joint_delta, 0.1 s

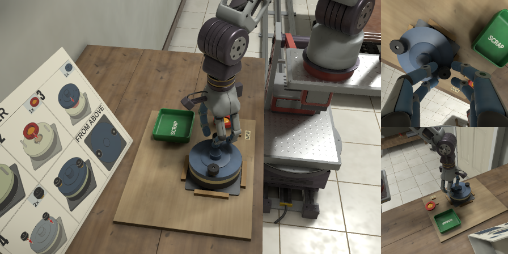R joints 36 30 105 0 45 110, 735 -318 92, 0 1 -100, -83 -55 0, 26, tips 18 -21 147, 18 21 147, -18 21 146, -18 -21 147. Torso joints 351. Base. Camera 1399 -283 720, -73 -11 -67, -15 99 0

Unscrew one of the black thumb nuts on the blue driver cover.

R493497507500498813501t500500500i500500499m500500500r500500500 B500500500
